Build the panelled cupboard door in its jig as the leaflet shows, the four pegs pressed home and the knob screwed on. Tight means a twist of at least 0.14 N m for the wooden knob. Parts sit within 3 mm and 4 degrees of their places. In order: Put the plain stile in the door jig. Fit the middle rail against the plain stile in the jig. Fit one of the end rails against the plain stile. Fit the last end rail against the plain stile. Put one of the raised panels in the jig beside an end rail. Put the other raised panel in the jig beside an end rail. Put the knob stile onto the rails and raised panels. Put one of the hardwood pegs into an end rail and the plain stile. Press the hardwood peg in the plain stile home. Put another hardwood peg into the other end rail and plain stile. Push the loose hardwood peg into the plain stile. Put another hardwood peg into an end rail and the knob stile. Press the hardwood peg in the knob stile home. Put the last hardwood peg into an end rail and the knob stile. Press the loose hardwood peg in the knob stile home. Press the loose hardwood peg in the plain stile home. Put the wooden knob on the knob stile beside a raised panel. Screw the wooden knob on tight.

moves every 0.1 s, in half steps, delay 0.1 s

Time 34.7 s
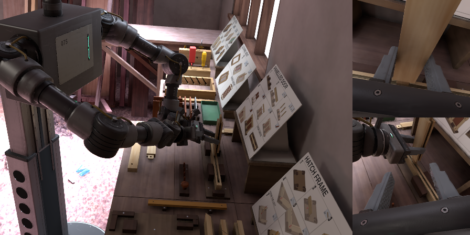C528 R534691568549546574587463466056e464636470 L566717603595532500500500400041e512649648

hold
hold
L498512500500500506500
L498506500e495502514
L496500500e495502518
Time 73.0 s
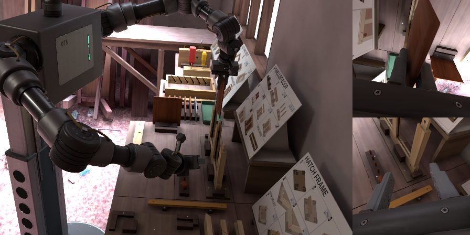C528 R534691523548546574587463466056e449630445 L564664625500599517400500500013e519575648

L500516502
L500524500
L498528500
L498528500
L498526500
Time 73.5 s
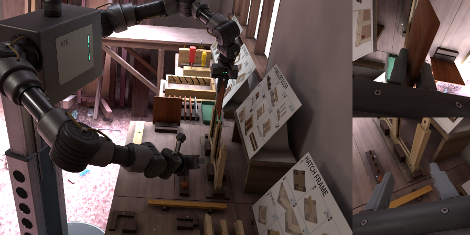C528 R534691523548546574587463466056e449630445 L565669625500599517400500500013e520578648

L500522500
L500516498
L500510498
hold
hold
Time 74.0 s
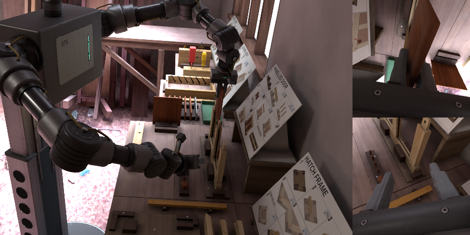C528 R534691523548546574587463466056e449630445 L565675625500599517400500500013e521581648

L498498500
hold
hold
L500512500
L500530500
L500554500
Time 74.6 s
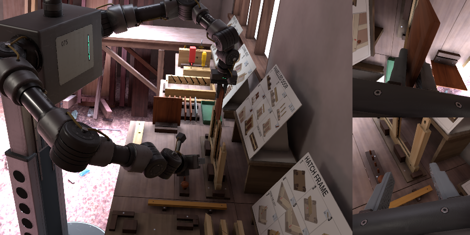C528 R534691523548546574587463466056e449630445 L565676625500599517400500500013e521582648

L500570500
L500580500e510560500
L498580500
L498582500
L498580500e506568496
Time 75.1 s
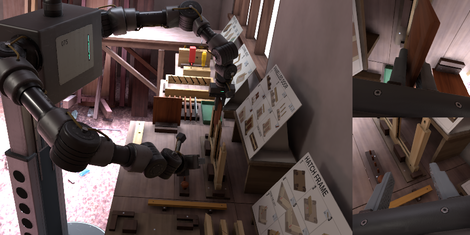C528 R534691523549546574587463466056e449630445 L565693625500599517400500500013e524594647

L498576500
L500566500
L500550500
L498536500
L498522498
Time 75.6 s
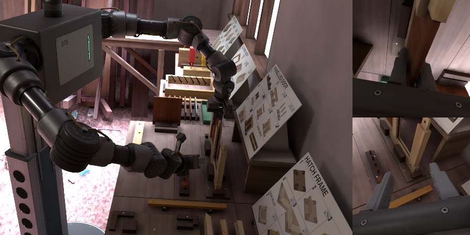C528 R534691523548546574587463466056e449630445 L565711625500599517400500500013e524608644

L500512498
L500504500
hold
hold
hold
